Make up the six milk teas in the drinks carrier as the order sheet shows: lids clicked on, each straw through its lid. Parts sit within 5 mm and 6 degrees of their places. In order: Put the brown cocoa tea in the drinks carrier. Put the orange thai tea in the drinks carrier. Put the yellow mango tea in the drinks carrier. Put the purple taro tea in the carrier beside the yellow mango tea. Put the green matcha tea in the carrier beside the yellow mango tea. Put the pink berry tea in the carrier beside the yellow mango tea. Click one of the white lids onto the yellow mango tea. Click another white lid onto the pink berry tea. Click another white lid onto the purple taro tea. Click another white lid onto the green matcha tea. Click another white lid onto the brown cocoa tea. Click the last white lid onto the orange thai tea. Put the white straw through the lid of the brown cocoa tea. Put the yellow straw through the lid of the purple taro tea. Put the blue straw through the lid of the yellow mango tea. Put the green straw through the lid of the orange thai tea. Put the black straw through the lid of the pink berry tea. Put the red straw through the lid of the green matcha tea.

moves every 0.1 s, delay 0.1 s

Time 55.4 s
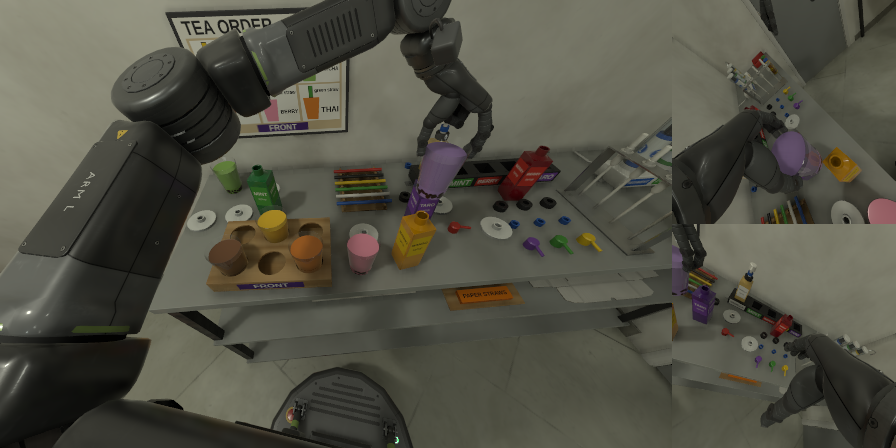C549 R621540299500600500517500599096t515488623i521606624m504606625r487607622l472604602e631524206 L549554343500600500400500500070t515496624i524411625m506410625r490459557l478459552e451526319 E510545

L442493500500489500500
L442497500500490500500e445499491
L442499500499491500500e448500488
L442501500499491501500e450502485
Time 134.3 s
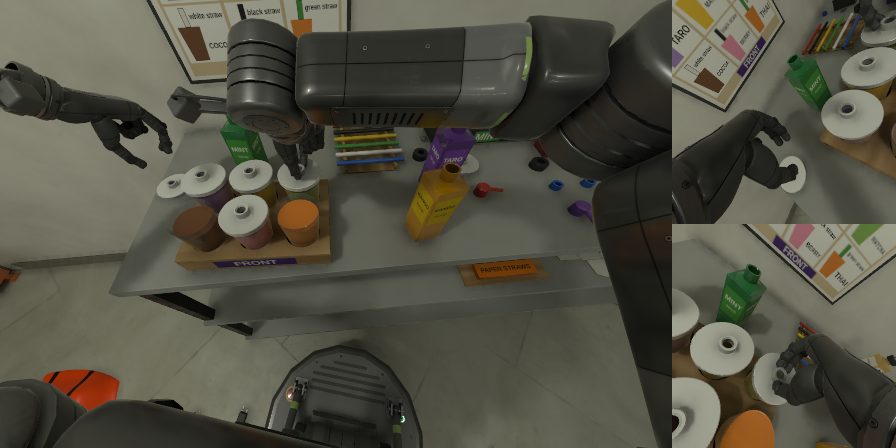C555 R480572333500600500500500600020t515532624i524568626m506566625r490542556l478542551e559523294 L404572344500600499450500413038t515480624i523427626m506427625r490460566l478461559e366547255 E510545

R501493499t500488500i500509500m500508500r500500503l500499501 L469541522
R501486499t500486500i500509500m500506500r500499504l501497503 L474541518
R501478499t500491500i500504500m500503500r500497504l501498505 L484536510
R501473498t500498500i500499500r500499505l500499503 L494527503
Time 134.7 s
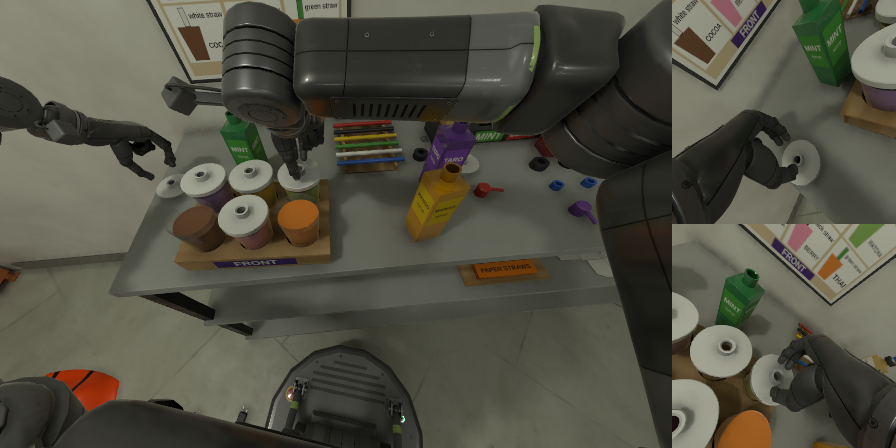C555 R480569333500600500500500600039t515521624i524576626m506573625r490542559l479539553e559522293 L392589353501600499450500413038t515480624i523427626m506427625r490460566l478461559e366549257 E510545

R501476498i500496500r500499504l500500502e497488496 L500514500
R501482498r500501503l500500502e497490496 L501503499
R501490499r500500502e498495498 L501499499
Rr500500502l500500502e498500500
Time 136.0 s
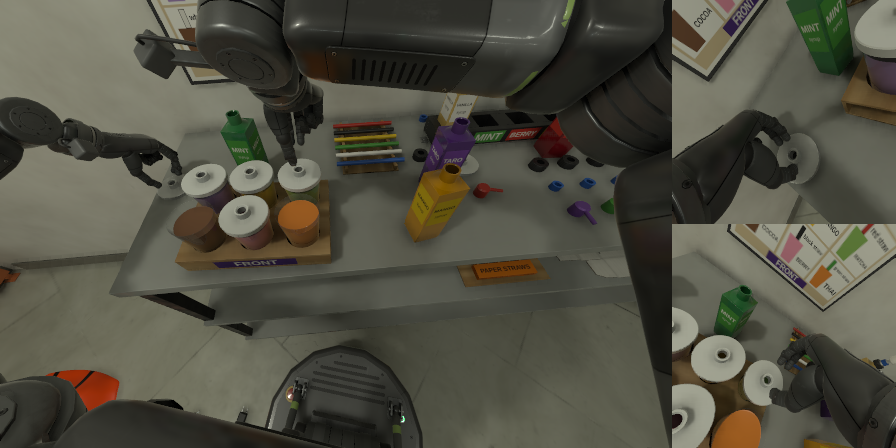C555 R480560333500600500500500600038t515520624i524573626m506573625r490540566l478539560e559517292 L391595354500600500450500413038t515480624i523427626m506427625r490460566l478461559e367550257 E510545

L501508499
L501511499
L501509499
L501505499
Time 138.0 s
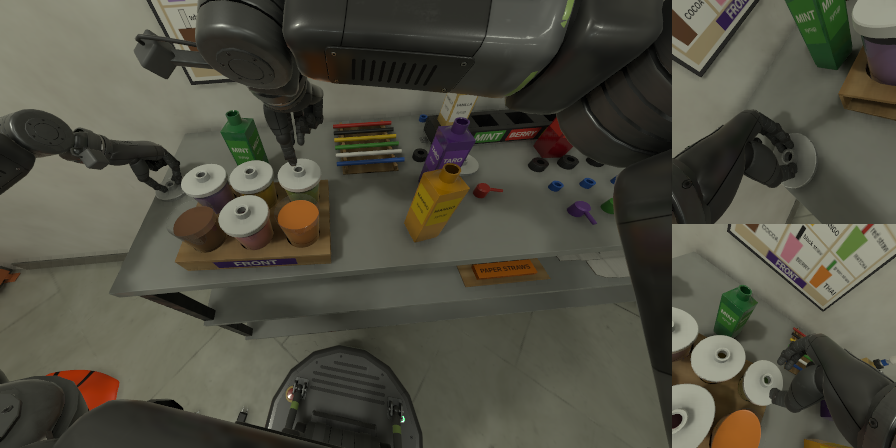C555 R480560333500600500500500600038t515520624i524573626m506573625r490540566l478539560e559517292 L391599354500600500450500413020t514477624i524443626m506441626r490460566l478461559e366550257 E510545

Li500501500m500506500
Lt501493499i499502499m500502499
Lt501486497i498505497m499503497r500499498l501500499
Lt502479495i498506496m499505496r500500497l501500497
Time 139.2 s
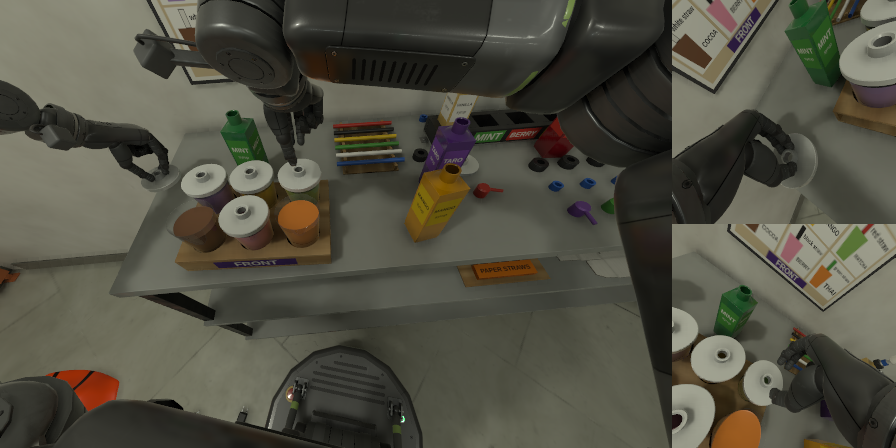C555 R480560333500600500500500600038t515520624i524573626m506573625r490540566l478539560e559517292 L394585349500600500445500416016t514476624i524446626m506444625r491459558l479459553e366548256 E510545

L526462465500516500500r499499498l500499498
L529464464500516499500
L531468464500516499500
L534471462500516500500t501482495r500498499e498499494
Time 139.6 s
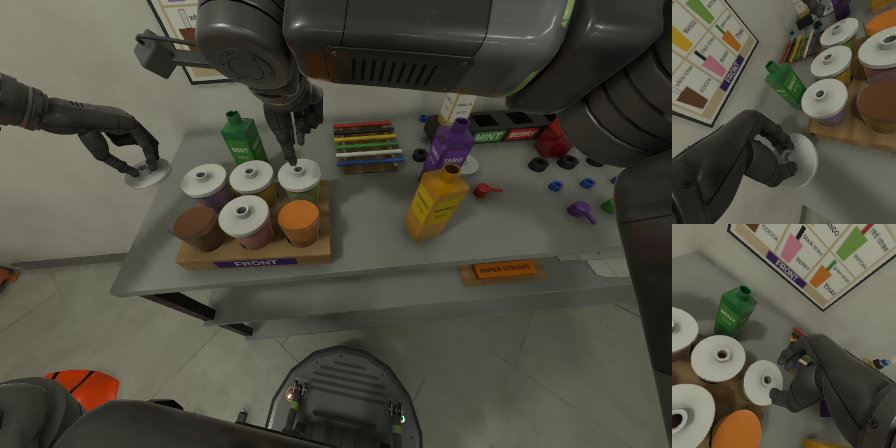C555 R480560333500600500500500600038t515520624i524573626m506573625r490540566l478539560e559517292 L403571337500600500430500428016t514476624i524446626m506444625r490458556l478458551e365544250 E510545

L537476462499517500500
L540481462499517500500
L542486463499516499500
L543491464500516499500
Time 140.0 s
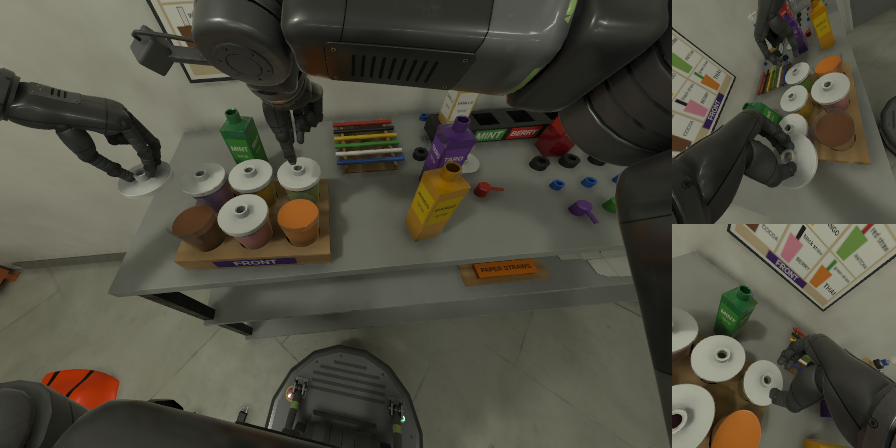C555 R480560333500600500500500600038t515520624i524573626m506573625r490540566l478539560e559517292 L417561322500600500416500446016t514475624i524446626m506443625r490457556l478458551e365544248 E510545

L537501469500514499500
L530511476499511500500
L517519486499506500500
L508521493
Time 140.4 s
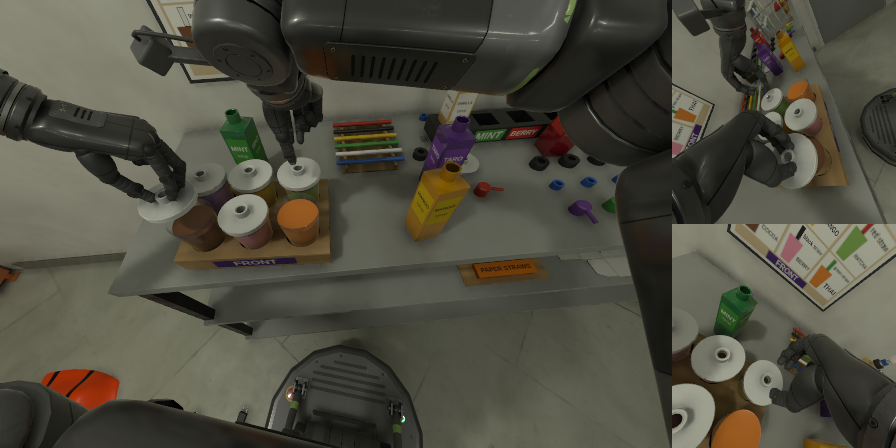C555 R480560333500600500500500600038t515520624i524573626m506573625r490540566l478539560e558517292 L433563309500600500407500464016t514475624i524446626m506443625r490457556l478458551e364544249 E510545

L502514497
hold
hold
hold
L504503500
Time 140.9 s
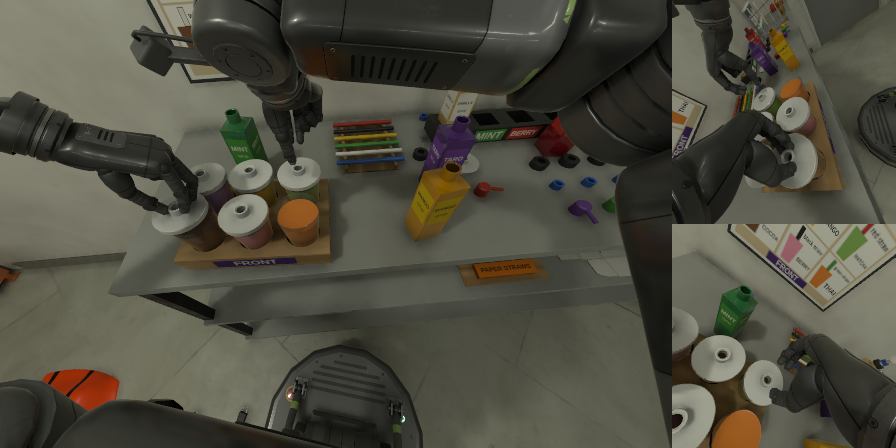C555 R480560333500600500500500600038t515520624i524573626m506573625r490540566l478539560e558517292 L434568308500600500406500465016t514475624i524446626m506443625r490457556l478458551e364542246 E510545

L506507500
L505510500
L502509500
L501509499
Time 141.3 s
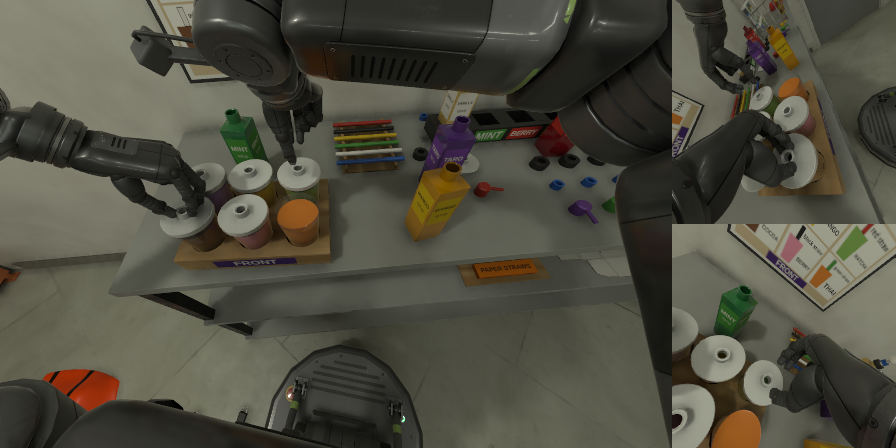C555 R480560333500600500500500600038t515520624i524573626m506573625r490540566l478539560e558517292 L435571309500600499406500465016t514475624i524446626m506443625r490457556l478458551e364543246 E510545

L501509499
L501513499
L500516500
L500516500
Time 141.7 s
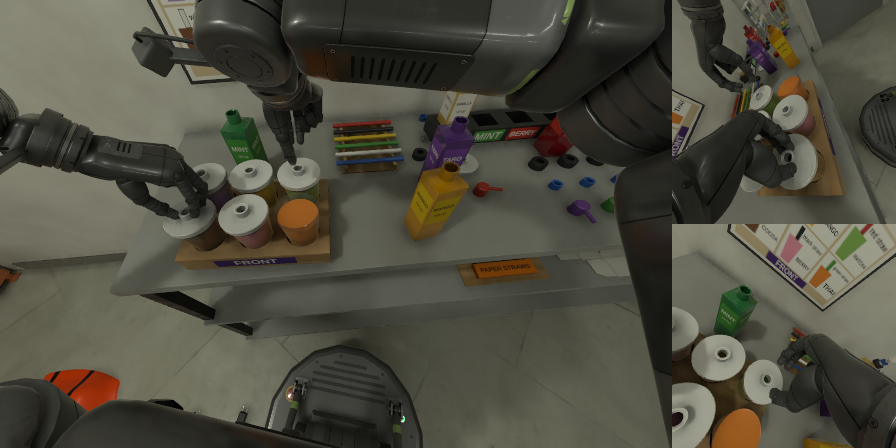C555 R480560333500600500500500600038t515520624i524573626m506573625r490540566l478539560e558517293 L435572309500600501406501465016t513476624i523447625m506444625r490457556l478458551e364542246 E510545

hold
L500516500499501500500
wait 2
L500510500
L500504500
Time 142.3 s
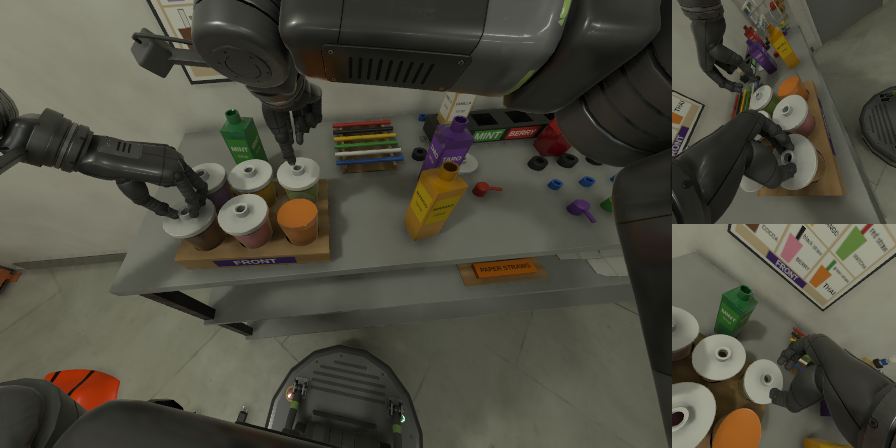C555 R479560333500600500500500600038t515520624i524573626m506573625r490540566l478539560e557517293 L435572310500600501406500465016t513477624i523447625m506444625r490457556l478458551e364542246 E510545

L500498500
L500493499
L501492499
hold
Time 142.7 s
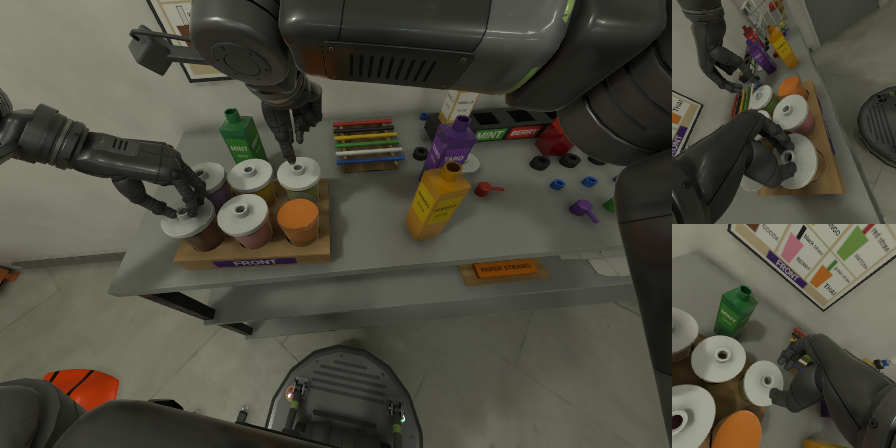C555 R479560333500600500500500600038t515520624i524573626m506573625r490540566l478539560e558517292 L435571309500600499406500465016t514476624i524446625m506444625r490457556l478458551e364542246 E510545

hold
hold
hold
hold
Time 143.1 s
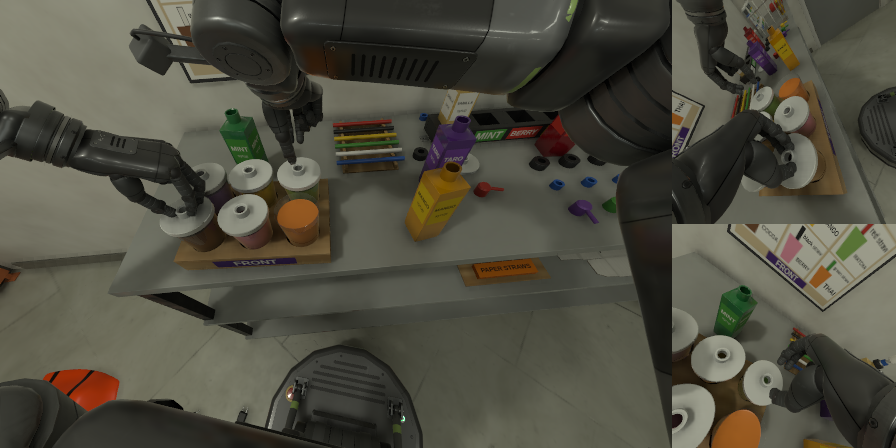C555 R480560333500600500500500600038t515520624i524573626m506573625r490540566l478539560e558517292 L435570309500600500406500465016t514476624i524446625m506444625r490457556l478458551e364542246 E510545

hold
hold
L501500499
L501502499
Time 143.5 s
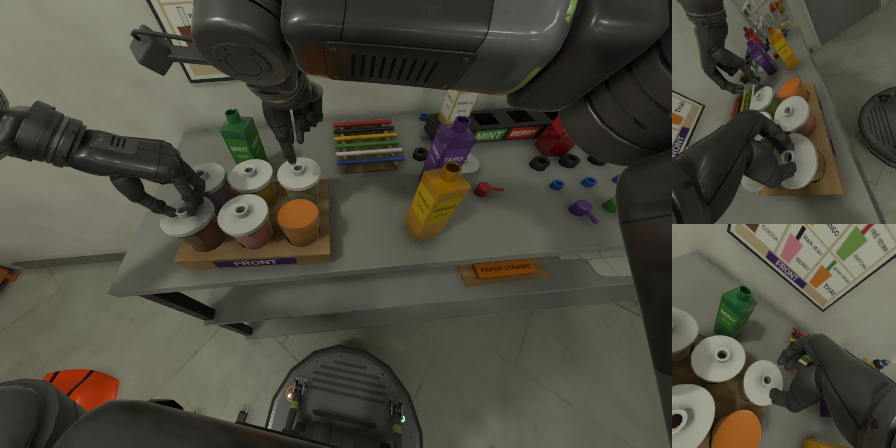C555 R480560333500600500500500600038t515520624i524573626m506573625r490540566l478539560e558517292 L435570309500600500406500465016t514476624i524446625m506444625r490457556l478458551e364542246 E510545

L501503498
L501503498
hold
hold
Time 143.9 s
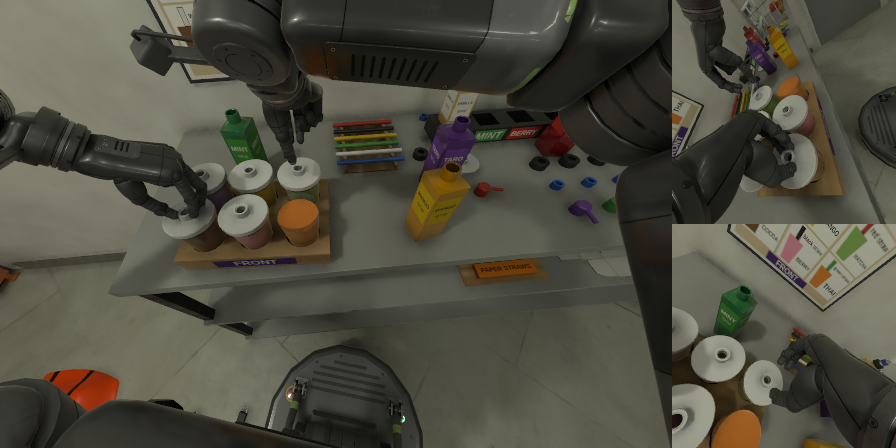C555 R480560333500600500500500600038t515520624i524573626m506573625r490540566l478539560e558517292 L435572309501600500406501465016t514476624i524446625m506444625r490457556l478458551e364542245 E510545

hold
R509498504500498500500 Lt502486497i499507497m500507497
R520496509500496500500 Lt501495499i500502499m500502499
R535493516500494500500e531501497 Lt500501500i500499500m500499500
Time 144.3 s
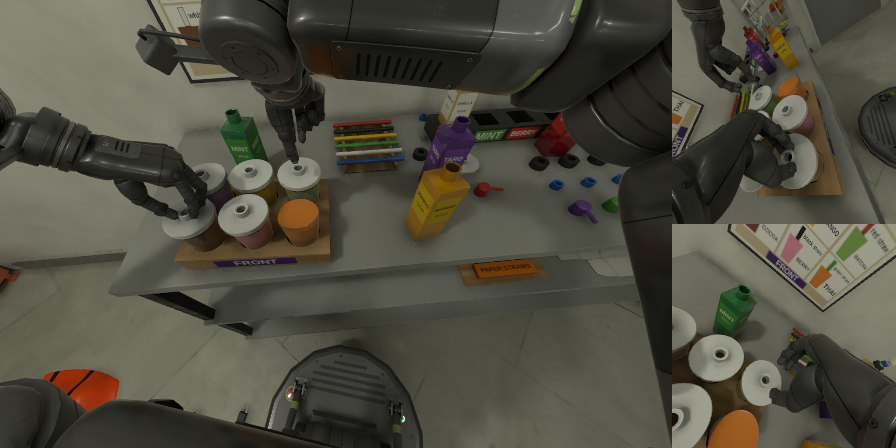C555 R482560334500600500498500600038t515520624i524573626m506573625r490540566l478539560e560517292 L435572309501600500406501465016t514476624i524447625m506444625r490457556l478458551e364542246 E510545

R543492520500493500500e538503495 Lt500501500i499498500m500499500e499503500
R549492523500492500500e541507494 Lt500502500i499498500m500498500
R549493523499491500500e540510493 L500499500t500502500i500497500m500498500
R549491523500491500500e535508492 L500494500t500505500i500492500m500492500r500501501l500501501
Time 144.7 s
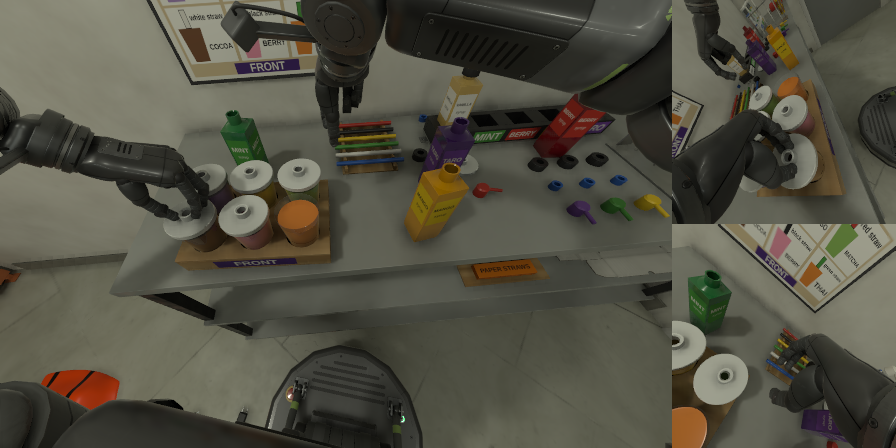C555 R499558343500600500488500599038t515520624i524573626m506573625r490540566l478539560e574520291 L435572309500600500406500465020t514478624i523444625m506441625r490457556l478458551e364543246 E510545

R549492523500492500500e533509491 L500487499t500508500i500480500m500486500r500501502
R550491523500492500500e529509491 L501478499t501505500r500502506l501502505
R550492522500491500500e525510492 L501473498t501501500i500491500r500501504l501501504
R550492522500491500500e523509491 L501475498t501497500r500501506l501502504
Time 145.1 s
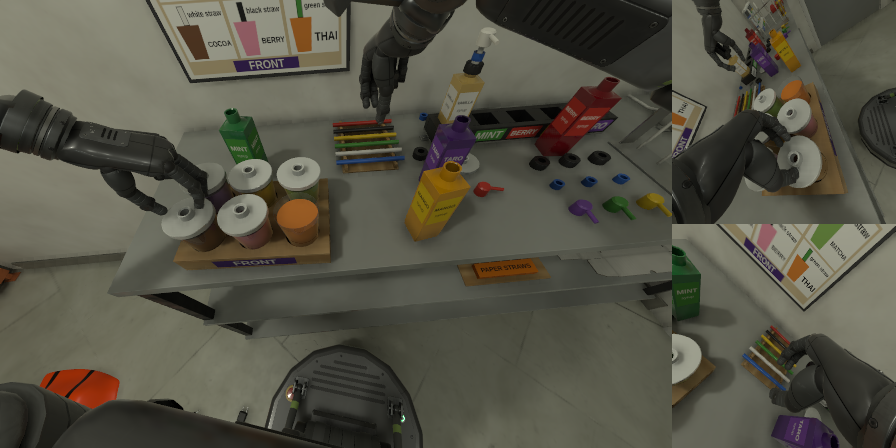C555 R519554353500600499476501597038t515520624i524573626m506573625r490540566l478539560e588523287 L435566309500600500406500465043t514485624i524426625m506428625r490459560l478460554e364544247 E510545

R550496522500491499500e519509492 L501483498t500495500i500502500r500501505l501501503
R550496522501491499500 L501491499m501500500
R550498521501491500500 Ll500500502
R551504518500491500500 Lr500500501
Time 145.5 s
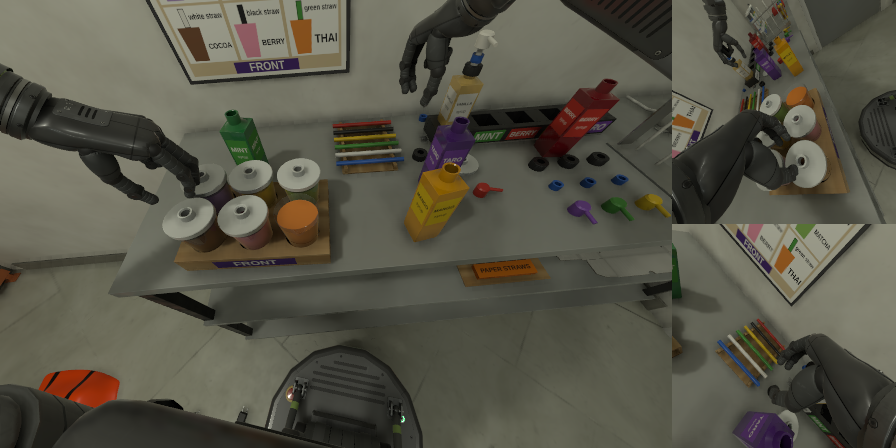C555 R539553362501600500464501593038t515520624i524573626m506573625r490540566l478539560e596527284 L435560309500600500406500465038t515480624i524427625m506427625r490460565l479461558e365545251 E510545

R552509516500490500500
R550516512500490500500
R548523509501490500500 L500498499
R544531505501490500500
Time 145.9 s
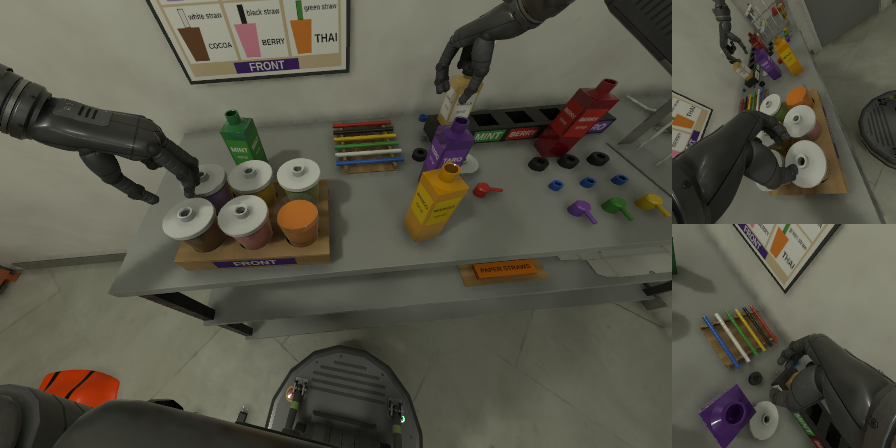C555 R557556368500600499453501588038t515520624i524573626m506573625r490540566l478539560e601533282 L435560309500600500406500465037t515480624i524427625m507427625r490460566l479461559e365545251 E510545

R540536502501490500500e513520493
R535542499500491500500 L501499499
R530544497500493500500
R523549496500494500500
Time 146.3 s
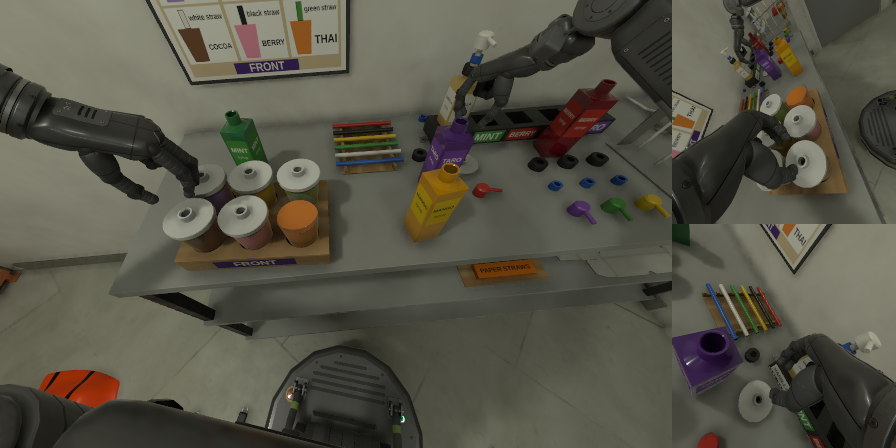C555 R574574370500600500440500580038t515520624i524573626m506573625r490540566l478539560e607542279 L435560309500600500406500465037t515480624i524427625m507427625r490460566l479461559e364545251 E510545

R517547497501495501500
R510539498
R505527499500499500500 Ll500500501
R501512499
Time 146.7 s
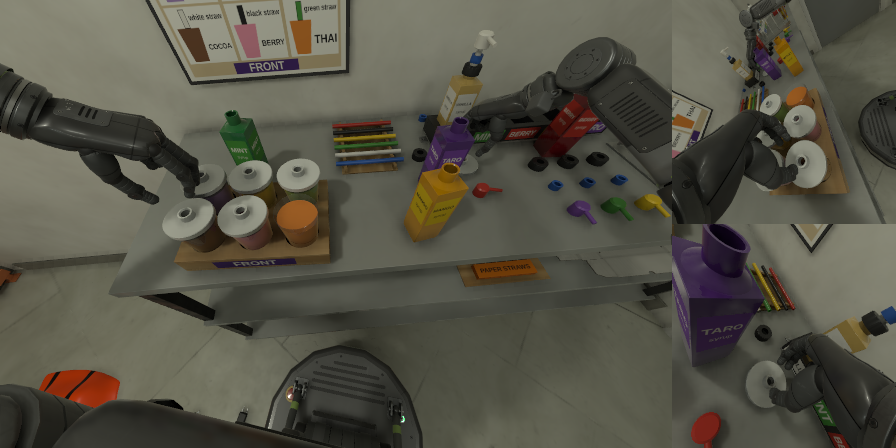C555 R580590369499600500436499577038t515520624i524573626m506573625r490540566l478539560e610552277 L435560309500600500406500465037t515480624i524427625m507427625r490460566l479461559e364545251 E510545

R499504499
hold
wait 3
L500500499
hold
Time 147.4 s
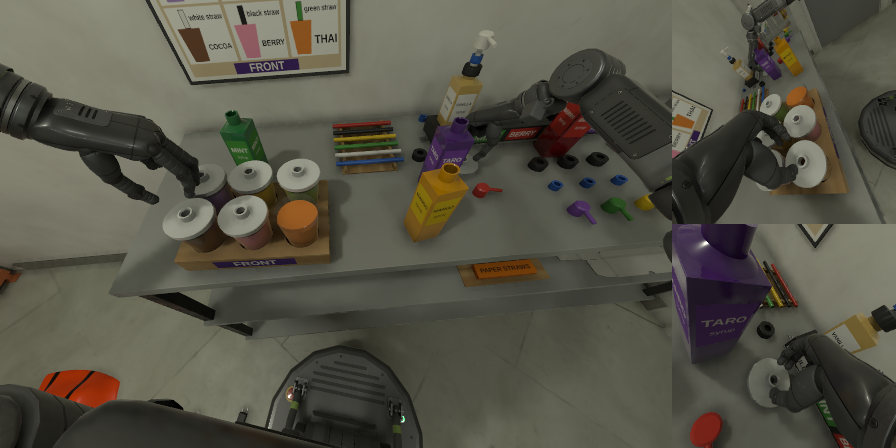C555 R581594369500600500436500577038t515520624i524573626m506573625r490540566l478539560e610554277 L435560309500600500406500465037t515480624i524427625m507427625r490460566l478461560e364545251 E510545

hold
hold
R501503499
R501507499e501500500
R501509499
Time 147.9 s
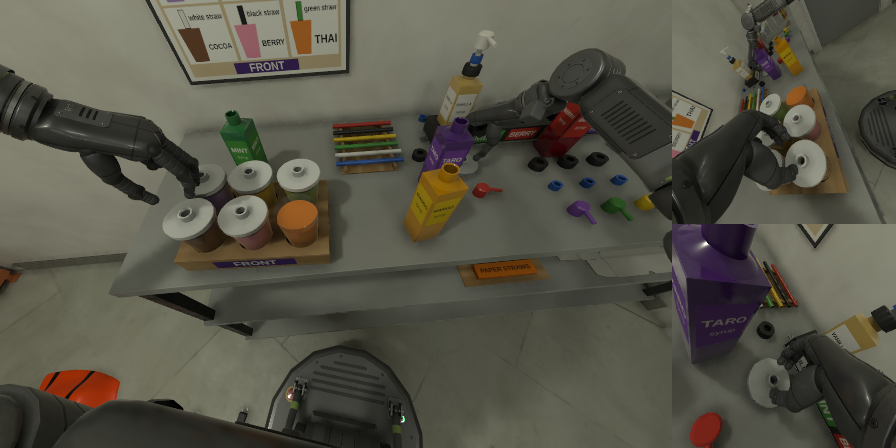C555 R581594369500600500436500577038t515520624i524573626m506573625r490540566l478539560e610554277 L435561309500600500406500465037t515480624i524427625m507427625r490460566l478461560e364545251 E510545

R501509499
R500509499
R501508499
R501504500
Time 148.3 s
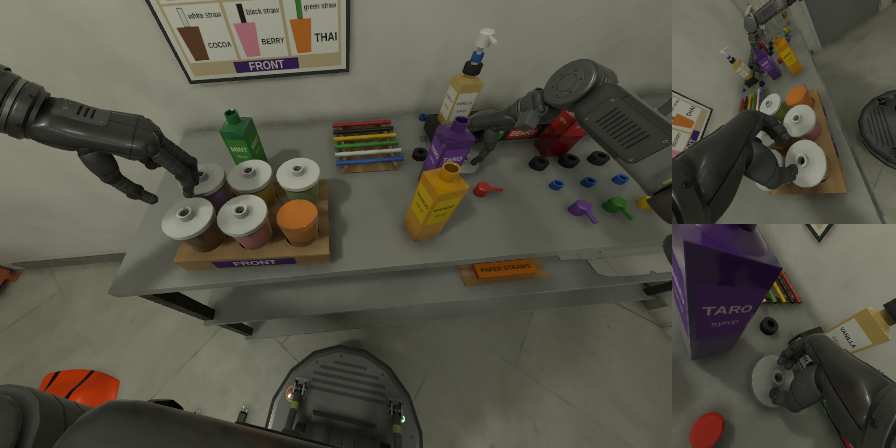C555 R581597369500600500436500577038t515520624i524573626m506573625r490540566l478539560e610555276 L434560309500600500406500465037t515480624i524427625m507427625r490460566l478461560e364545251 E510545

hold
hold
hold
Rt500505500i500494500m500495500
hold
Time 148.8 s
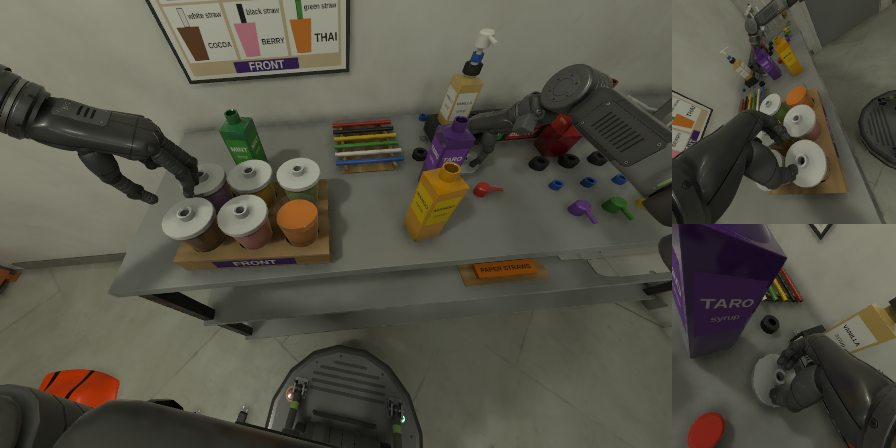C555 R581599369500600500436500577037t515520624i524572626m506573625r490540566l478539560e610556276 L434560309500600500406500465037t515480624i524427625m507427625r490460566l478461560e364545251 E510545

Rt500505500i500493500m500495500
Rt500505500i500493500m500495500
Ri500493500m500495500
Rt499505500i500493500m500494500
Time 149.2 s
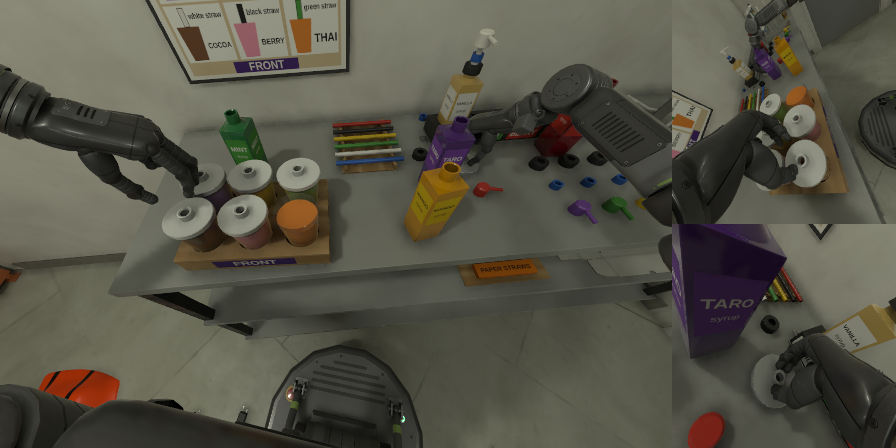C555 R581599369500600500436500577023t515527625i524564626m506566626r490540566l478539560e610556276 L434560309500600500406500465037t515480624i524427625m507427625r490460566l478461560e364545251 E510545

Rt500499500i500492500m500494500
R500500499i499497499m500494500
Rt501507498i499496498m500498499
Rt501516496i499495498m500498498r500500498l501500498
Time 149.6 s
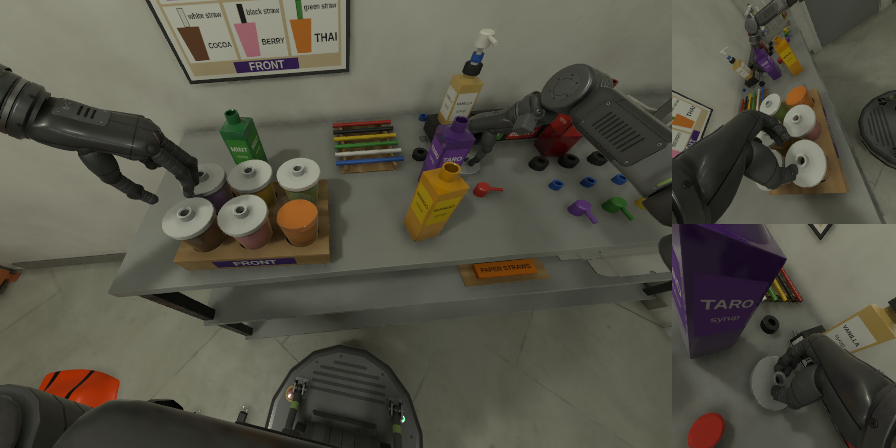C555 R581599370500600500436500577019t515525625i524558626m506559626r490540566l478539560e610556276 L435560309500600500406500465037t515480624i524427625m507427625r490460566l478461560e364545251 E510545

Rt502522494i499492497m500496497r500500497
Ri498491497m499493497l501501497
R501494499i498490497r500500497
R501483499r500500497l501500498
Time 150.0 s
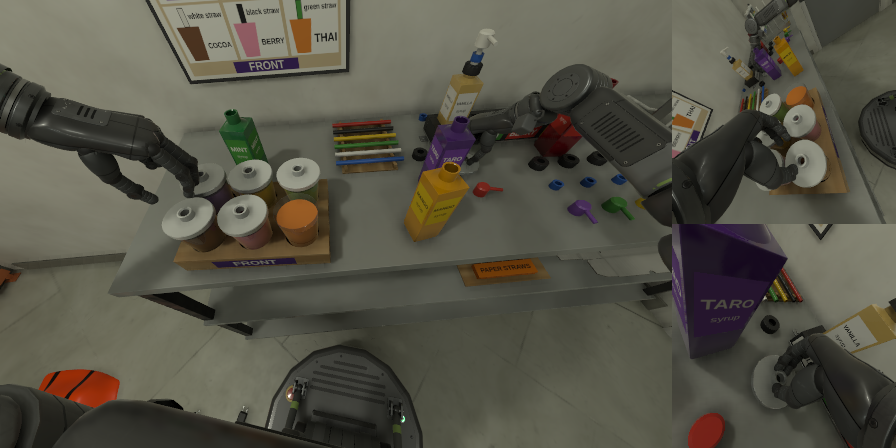C555 R581599369500600500436500577016t515529624i524559626m506561625r491540563l479540557e610556276 L435560309500600500406500465037t515480624i524427625m507427625r490460566l478461560e364545251 E510545

R500466499m500492496l500500498
R497452500r499500497l500500498
R495443501
R495441501r500501497l500501498e490469508
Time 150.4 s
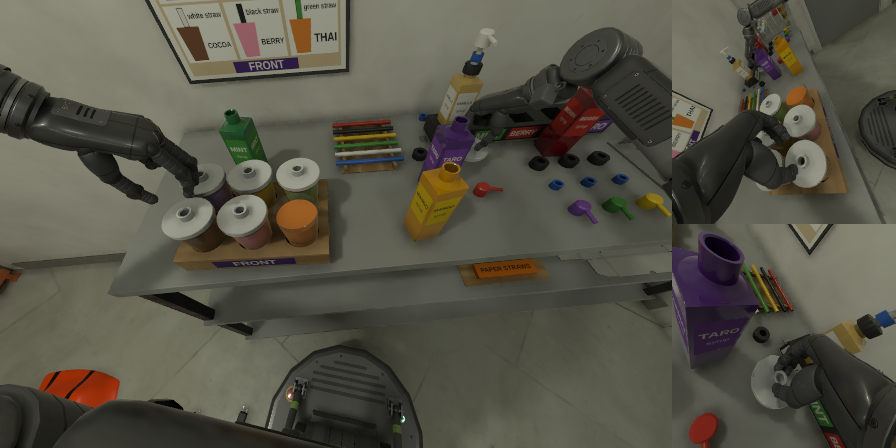C555 R580588370500600500436500577016t515529624i525559626m506561625r490540560l479540555e609551277 L434560309500600500406500465037t515480624i524427625m507427625r490460566l478461560e364545251 E510545

R492441500500501501500e489469507
R486443498e488471505
R479446494r499501499l500501498e488475505
R471452489e490476504
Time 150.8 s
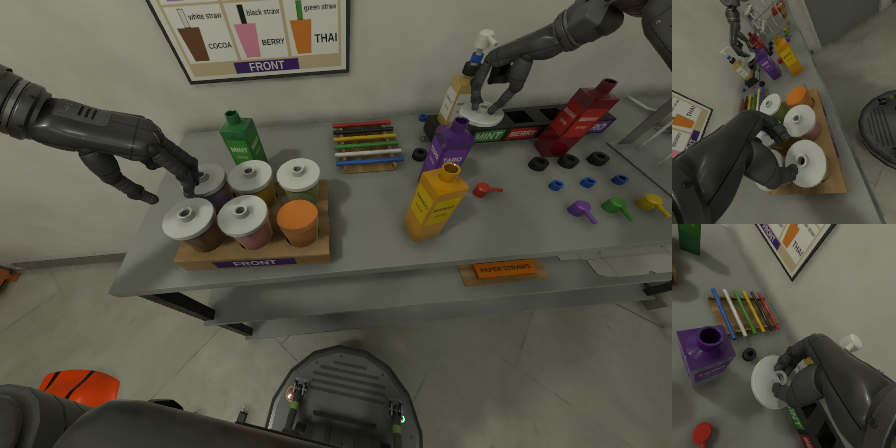C555 R575562370499600500436499577016t515529624i525559626m506561625r490541557l479541553e605539280 L435560309500600500406500465037t515480624i524427625m507427625r490460566l478461560e364545251 E510545

R463460484500500501500e495480499
R456468479r500501499
R454478475
R452487472 L501499499
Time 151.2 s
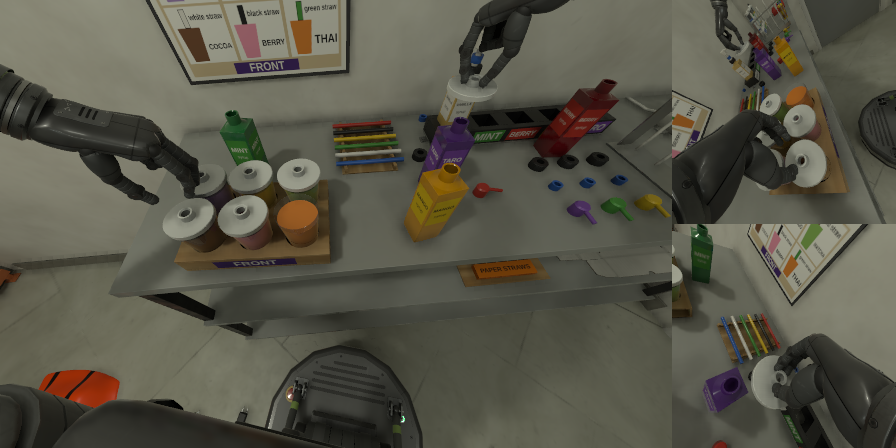C555 R562548365498600500436498577016t515529624i525559626m506561625r490542557l478542551e603531280 L435561309500600500406500465037t515480624i524427625m507427625r490460566l478461560e364545251 E510545

R452495470
R451500468
R453503467500500500500e498494500
R452505467e495493502
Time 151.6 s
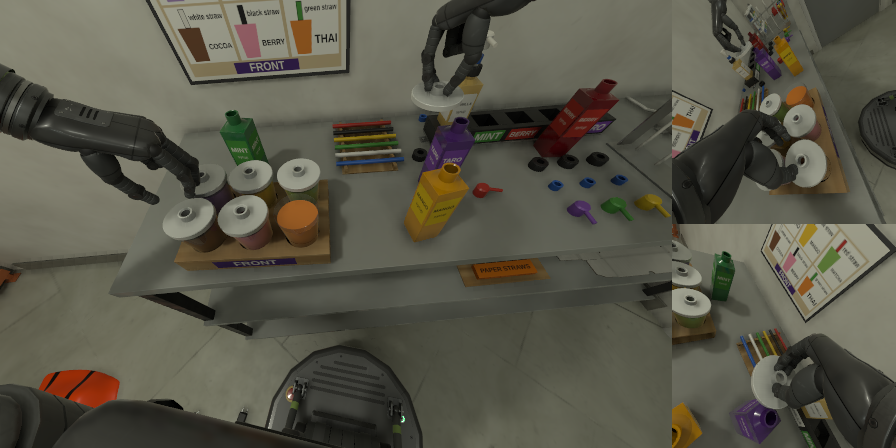C555 R542545353498600500437499577016t515529624i525559626m506561625r490542556l478542551e603529279 L435561309500600500406500465037t515480624i524427625m507427625r490460566l478461560e365545251 E510545

R453506467e492493504
R453507467499499500500
R453507467
R453509467
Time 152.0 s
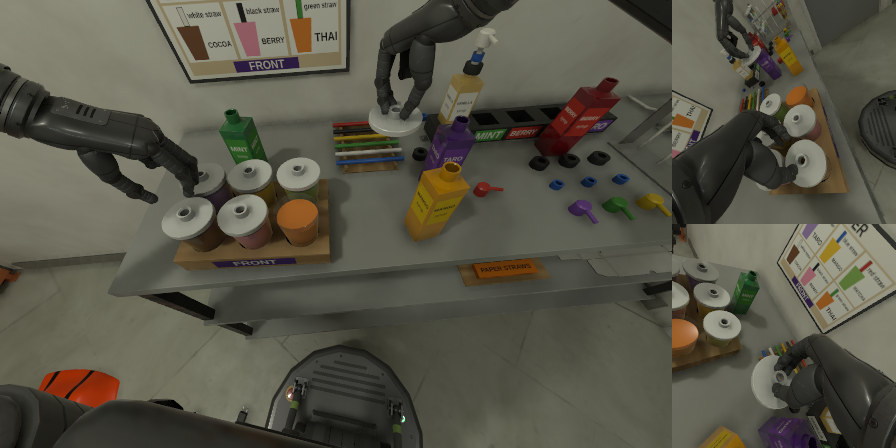C555 R520548338499600500436499577016t515529624i525559626m506561625r490542556l478542551e601526280 L435560309500600500406500465037t515480624i524427625m507427625r490460566l478461560e365545251 E510545

R454509467500500500500
R454509467
R454510467e472487510
R454511467500499500500e469487510
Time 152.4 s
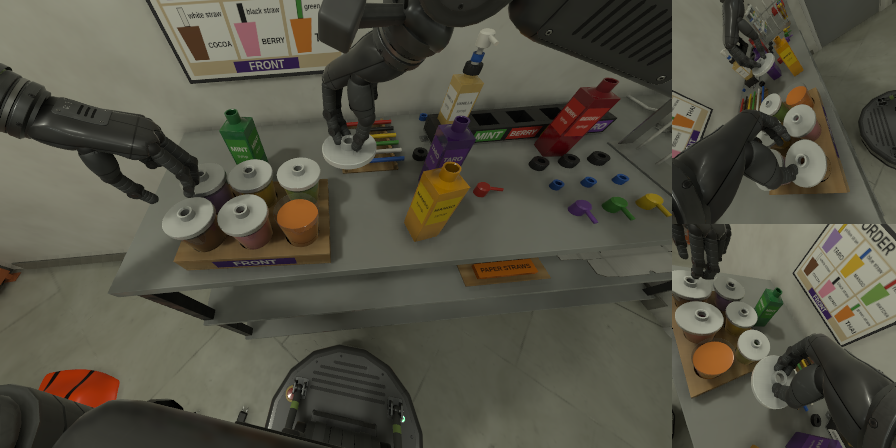C555 R503552326499600500436500577016t515529624i525559626m506561625r490542556l478542551e592523285 L435560309500600500406500465037t515480624i524427625m507427625r490460566l478461560e365545251 E510545

R456515468e467492511
R459523470
R470527478
R484526488t503518495i497489496m500493497
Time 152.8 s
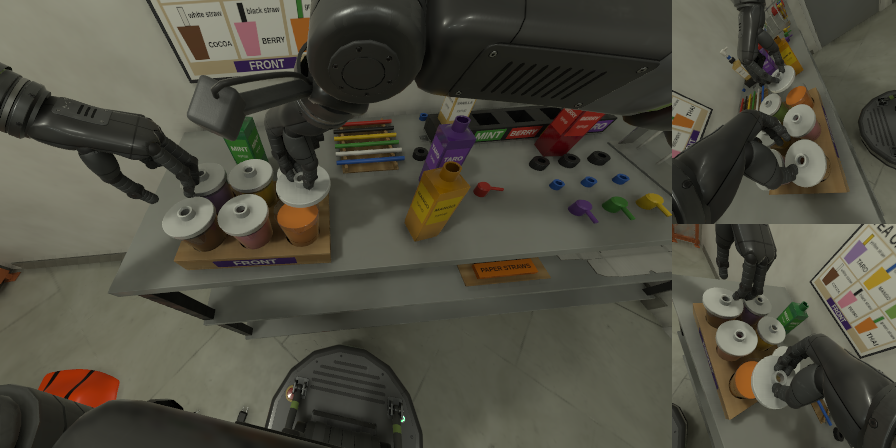C555 R483560313500600500435500576016t515529624i525559626m506561625r490542556l478542551e580520289 L435560309500600500406500465037t515480624i524427625m507427625r490460566l478461560e365545252 E510545

R495520495
R500509498
hold
hold
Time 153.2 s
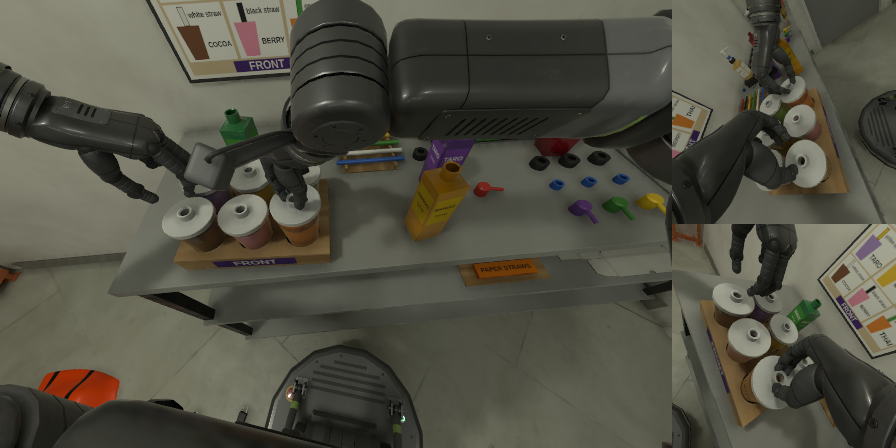C555 R480567311499600500435500576016t515529624i524559626m507561625r490542556l478542551e576523291 L435560309500600500406500465037t515480624i524427625m507427625r490460566l478461560e365545252 E510545

R500504499
R499509499501500499500
R499511499
R500509499
